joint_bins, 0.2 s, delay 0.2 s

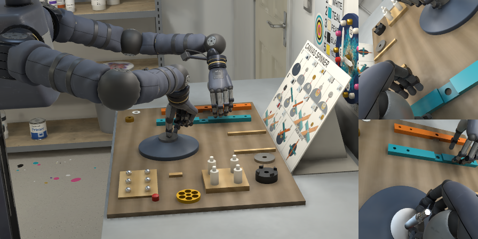R joints 82 40 -98 106 91 -48 6, 456 -52 912, -27 1 -96, 48 87 -13, 13, tips 13 30 122, 15 72 125, 7 45 62, -10 43 56, -22 42 51. L joints 64 30 -61 64 96 -76 -69, 610 142 900, 4 0 -100, 4 100 0, 40, tips 15 -19 124, 21 -74 126, 4 -74 125, -12 -75 122, -27 -77 109. Torso joints 710. Base. Camera 408 -1687 1569, 4 93 -35, 100 -6 -4

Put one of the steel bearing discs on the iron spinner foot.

128 128 128 128 128 128 128 74 128 121 128 128 134 128 128 128 130 128 128 129 128 128 129 128 128 128 128 128 128 128 107 128 128 128 128 128 128 128 128 128 128 128 128 128 128 128 128 128 128 128
